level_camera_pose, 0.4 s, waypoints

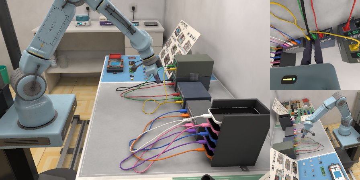R 107 418 854, 41 91 -7, 16 0 99, 9. Base. Camera 532, 0 48 87, 100 0 0
R527605463541591493516500599009 B500500500

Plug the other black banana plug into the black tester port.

R537610472542591502496500600000
